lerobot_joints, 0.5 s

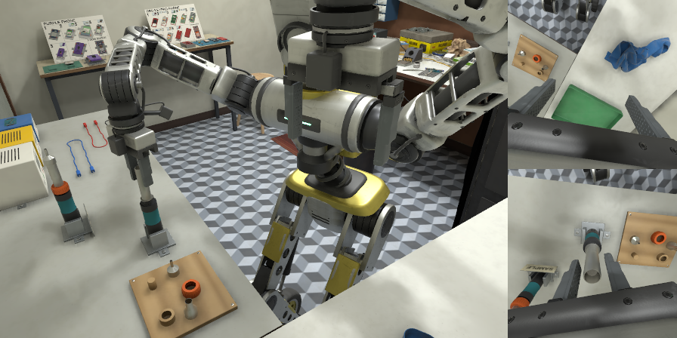R joints 134 48 -122 109 -62 85 -129, 403 -218 194, 0 0 -100, 0 100 0, 38. L joints -24 143 56 80 -43 111 -144, 380 244 409, 0 0 -100, 0 100 0, 110. Torso joints 325. Base. Camera 745 444 614, -63 -59 -51, -66 75 -5
{"right_j1.pos": 134.1, "right_j2.pos": 48.0, "right_j3.pos": -121.6, "right_j4.pos": 108.8, "right_j5.pos": -62.5, "right_j6.pos": 84.9, "right_j7.pos": -128.6, "right_grip.pos": 34, "left_j1.pos": -23.7, "left_j2.pos": 142.8, "left_j3.pos": 56.4, "left_j4.pos": 80.4, "left_j5.pos": -43.3, "left_j6.pos": 111.0, "left_j7.pos": -143.7, "left_grip.pos": 100, "t1.pos": 325.2, "forward.pos": 0.0, "left.pos": 0.0, "turn_left.pos": 0.0}

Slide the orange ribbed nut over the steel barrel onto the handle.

{"right_j1.pos": 137.5, "right_j2.pos": 44.3, "right_j3.pos": -119.7, "right_j4.pos": 103.5, "right_j5.pos": -57.4, "right_j6.pos": 89.1, "right_j7.pos": -130.7, "right_grip.pos": 34, "left_j1.pos": -23.7, "left_j2.pos": 142.8, "left_j3.pos": 56.3, "left_j4.pos": 80.3, "left_j5.pos": -43.4, "left_j6.pos": 111.0, "left_j7.pos": -143.8, "left_grip.pos": 100, "t1.pos": 325.1, "forward.pos": 0.0, "left.pos": 0.0, "turn_left.pos": 0.0}
